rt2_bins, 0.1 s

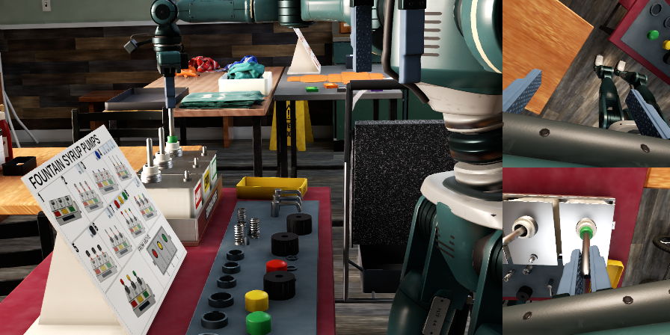R 397 -664 240, 0 0 -100, -9 -100 0, 10. L 321 340 409, 0 0 -100, 0 -100 0, 110. Base. Camera 679 1116 499, -25 -94 -23, -96 26 -3

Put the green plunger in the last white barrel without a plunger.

0 128 128 122 128 128 128 255 128 128 128 128 128 128 0 128 128 128
